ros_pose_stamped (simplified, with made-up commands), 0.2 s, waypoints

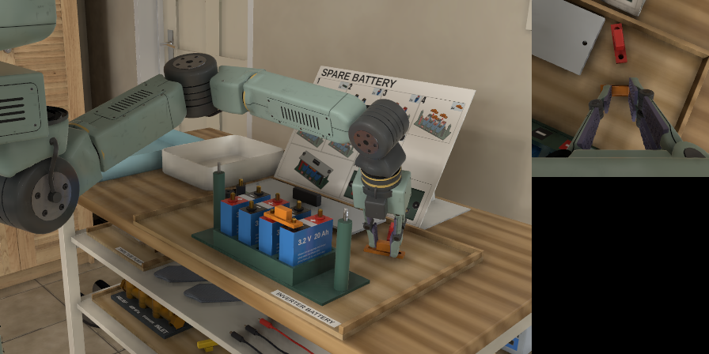R 743 -248 39, 41 17 -90, 39 -92 0, 27. Base. Camera -85 -820 471, 65 69 -31, 73 -68 2
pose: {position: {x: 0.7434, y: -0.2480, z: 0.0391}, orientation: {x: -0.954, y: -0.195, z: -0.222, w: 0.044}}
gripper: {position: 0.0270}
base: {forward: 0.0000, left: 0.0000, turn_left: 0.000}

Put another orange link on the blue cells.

pose: {position: {x: 0.7398, y: -0.2450, z: 0.0626}, orientation: {x: -0.956, y: -0.189, z: -0.222, w: 0.042}}
gripper: {position: 0.0151}
base: {forward: -0.0001, left: 0.0001, turn_left: 0.000}
